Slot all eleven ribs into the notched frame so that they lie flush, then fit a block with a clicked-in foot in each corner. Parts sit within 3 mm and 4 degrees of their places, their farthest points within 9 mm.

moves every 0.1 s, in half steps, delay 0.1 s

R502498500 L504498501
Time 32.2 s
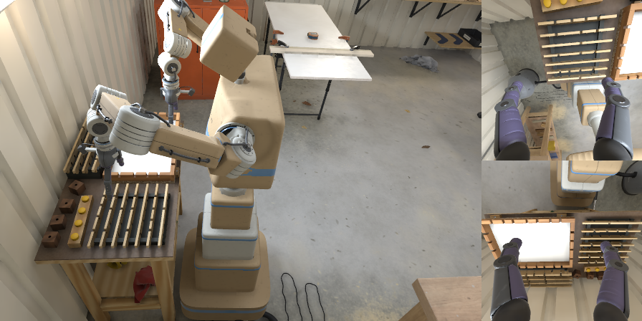C544 R447702514500600500502500400126t500426646i500574647e445616566 L412704431500600500498500600126t500575646i500426647e450619393

R504494501e486518500 L504492501e492508499
R504484501e468538500 L502482500e485514494
R502476502e466536498 L502476502e481518491
R502480502e480516497 L502480502e483518494
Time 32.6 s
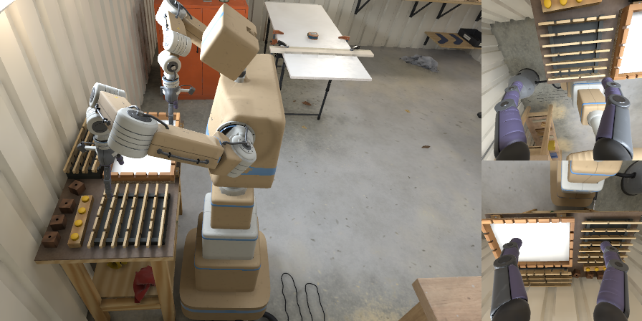C544 R447700514500600500502500400126t500426646i500574647e442620566 L412702430500600500498500600126t500575646i500426647e449621392

L504490501e490512497
Le496506503
hold
hold
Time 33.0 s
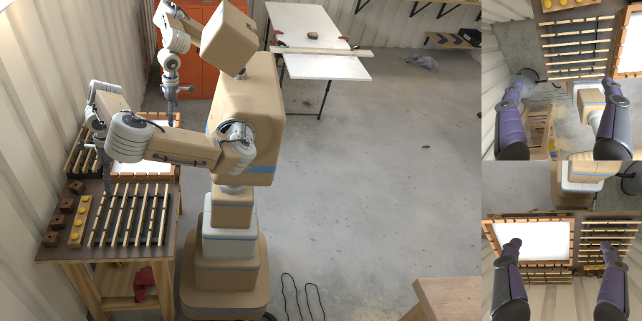C544 R447698514500600500502500400126t500426646i500574647e440622566 L412701430500600500498500600126t500575646i500426647e447623391

hold
B500500501
B500500507
B500501517
B501501528
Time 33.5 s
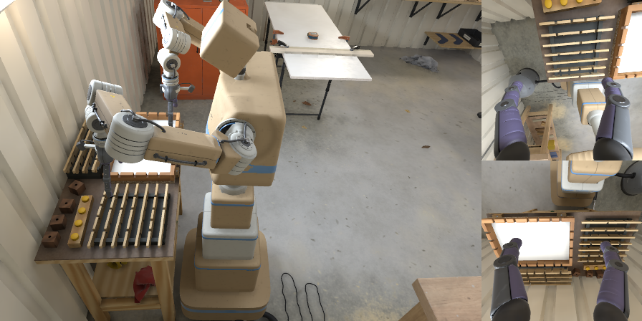C544 R446698514500600500503500400126t500426646i500574647e440622565 L412700430500600500497500600126t500575646i500426647e447623391

B501501538
B501501547
B501502555
B502502562
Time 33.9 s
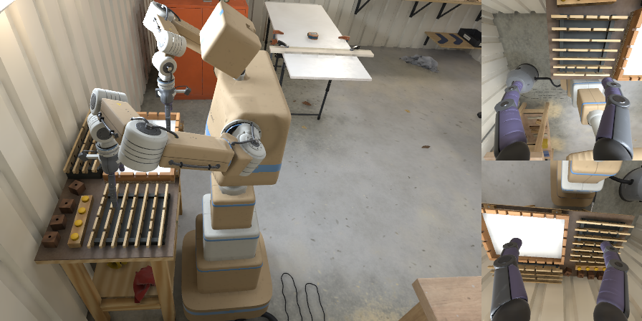C544 R443698506500600500514500401126t500426646i500574647e431622557 L419700419500600500486500599126t500575646i500426647e458623384

B502503570
B502503574
B502503577
B502503581
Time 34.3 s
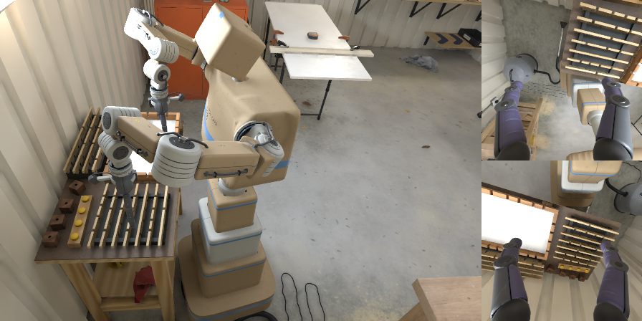C544 R440698491500600500533500406126t500426646i500574647e418622538 L433700401500600500467500594126t500575646i500426647e478623374

B502503581
B502503582
B502502579
B501502575
